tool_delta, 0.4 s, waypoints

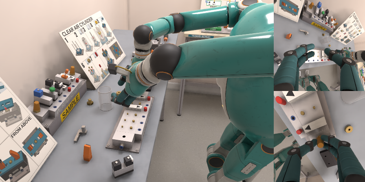R 18 522 868, -2 100 1, -85 -2 52, 8, tips 0 -13 145, 12 12 146, -12 13 146. L -48 351 573, -47 65 60, 19 -59 78, 26, tips 0 22 145, 12 -21 146, -12 -20 146. Base. Camera 1438, 0 53 85, 100 0 0

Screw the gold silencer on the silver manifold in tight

R501501500500500595492t500524487i500483492m500482492 L500500500t500500500i500500500m500500500 B500500500
